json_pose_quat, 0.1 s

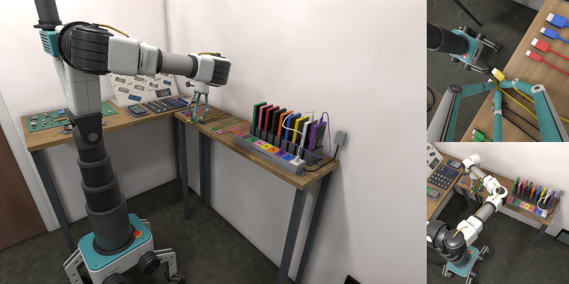R 525 29 864, -31 1 -95, 95 -5 -31, 9, tips 0 -11 200, 10 4 200, -10 6 200. Base. Camera -181 -922 1358, 58 66 -47, 75 -66 0
{"arm": {"position": [0.525, 0.029, 0.864], "rotation": [0.111, -0.718, -0.679, 0.108], "gripper": 0.009, "thumb": [0.000, -0.011, 0.200], "index": [0.010, 0.004, 0.200], "middle": [-0.010, 0.006, 0.200]}, "base": [0.000, 0.000, 0.000]}

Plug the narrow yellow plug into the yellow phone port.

{"arm": {"position": [0.519, 0.029, 0.861], "rotation": [0.094, -0.720, -0.681, 0.091], "gripper": 0.008, "thumb": [0.000, -0.010, 0.199], "index": [0.009, 0.005, 0.200], "middle": [-0.010, 0.004, 0.200]}}
